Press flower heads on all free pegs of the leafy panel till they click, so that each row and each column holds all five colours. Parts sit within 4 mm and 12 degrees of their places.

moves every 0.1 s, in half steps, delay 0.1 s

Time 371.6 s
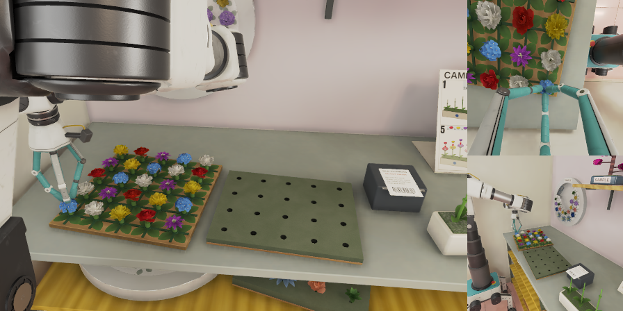C531 R404634424500600501444500417009t500487699i507504697m491505699e494547410

R505454497t500484500i537522503m482510499
R510426504t500483500i517510499m490506498
R520404511t500486500i503501498m495503499
R531392519i495496499
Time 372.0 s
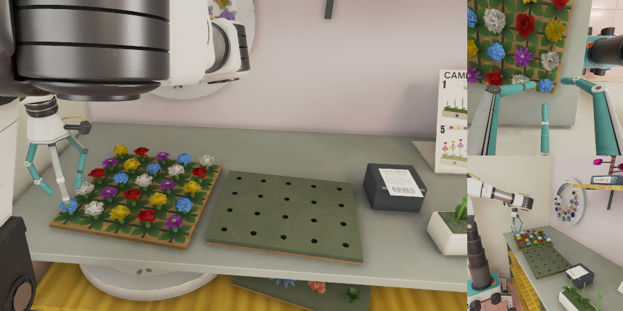C531 R405627424500600501444500417067t500467699i541525701m467519700e495543411

R544390527
R553396533
R554414531
R546432528i499500500
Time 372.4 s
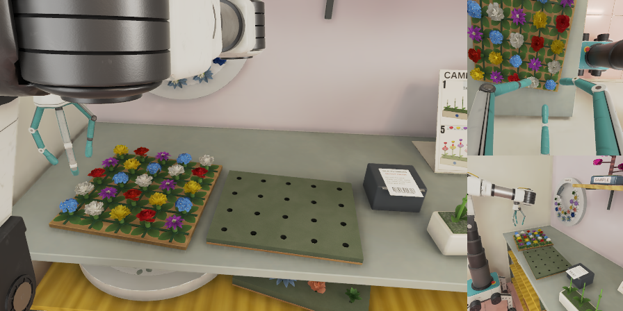C531 R413609428500600501444500417070t500459699i537521700m464521700e503532412

R531452519
R520468511
hold
R502492502
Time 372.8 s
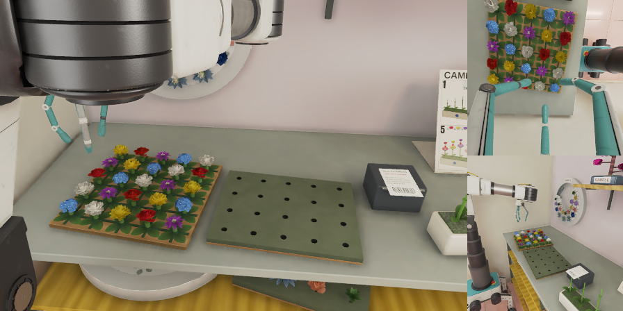C531 R420599433500600500444500417070t500459699i536521700m464521700e509526411

R498498500
R498498500
hold
hold
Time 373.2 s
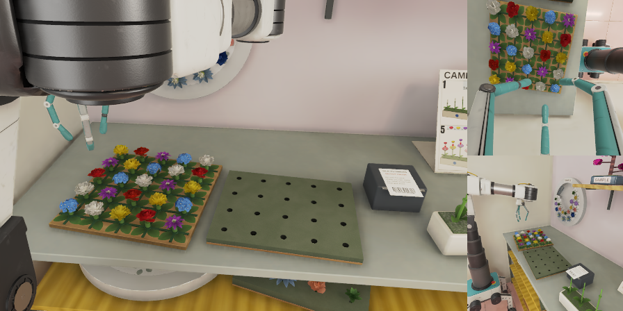C531 R420598433500600500444500417070t500459699i536521700m464521700e509526411

hold
hold
hold
hold
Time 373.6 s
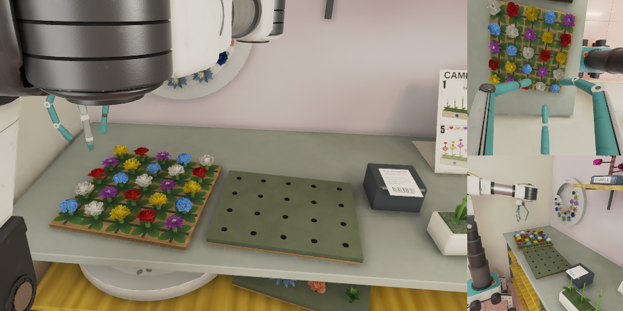C531 R420598433500600500444500417070t500459699i536521700m464521700e509526411

hold
hold
hold
hold
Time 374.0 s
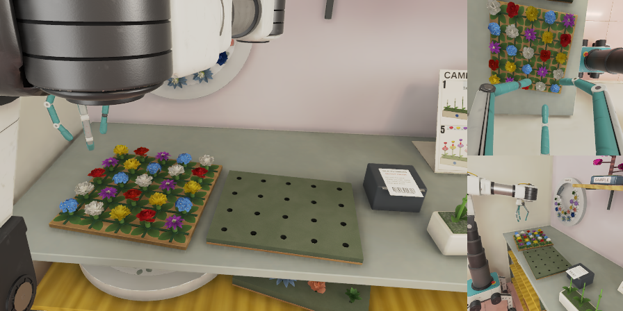C531 R420598433500600500444500417070t500459699i536521700m464521700e509526411

done
